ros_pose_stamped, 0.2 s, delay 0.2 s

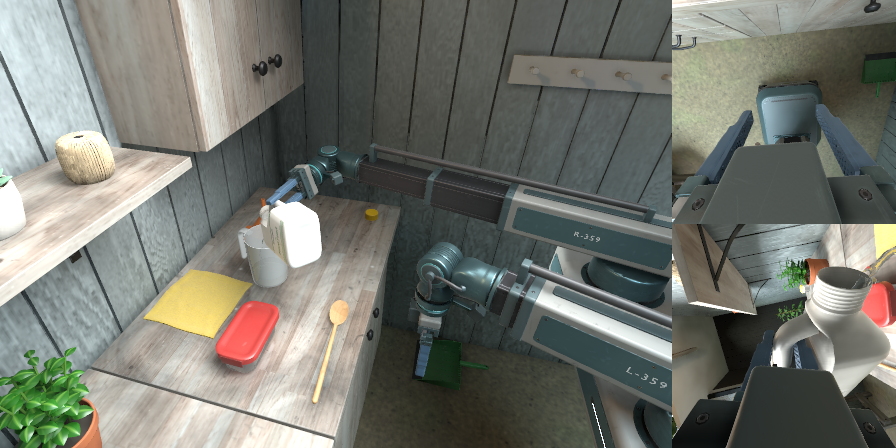R 811 -134 1157, 28 95 -13, -30 -4 -95, 25. L 428 14 950, 1 0 -100, 0 -100 0, 80. Camera 458 583 1632, 23 -80 -55, -96 -27 0
right_pose: {position: {x: 0.8108, y: -0.1339, z: 1.1570}, orientation: {x: -0.721, y: 0.211, z: -0.002, w: 0.660}}
right_gripper: {position: 0.0246}
left_pose: {position: {x: 0.4280, y: 0.0142, z: 0.9502}, orientation: {x: -1.000, y: 0.000, z: -0.003, w: 0.000}}
left_gripper: {position: 0.0800}

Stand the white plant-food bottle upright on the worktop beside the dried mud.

right_pose: {position: {x: 0.8030, y: -0.1265, z: 1.1450}, orientation: {x: -0.748, y: 0.178, z: -0.046, w: 0.638}}
right_gripper: {position: 0.0000}
left_pose: {position: {x: 0.4277, y: 0.0143, z: 0.9503}, orientation: {x: -1.000, y: 0.000, z: -0.004, w: 0.000}}
